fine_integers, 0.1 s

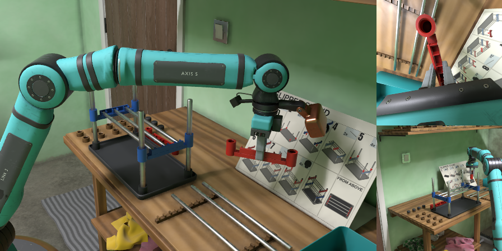R 851 -226 182, 0 -1 -100, 56 83 0, 17. Base. Camera 428 -1048 671, 23 88 -41, 97 -25 2
85110,-22610,18246,9259,29956,-56,1736,0,0,0

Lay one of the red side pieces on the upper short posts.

81158,-19889,21695,6462,30683,-37,89,2,1,0
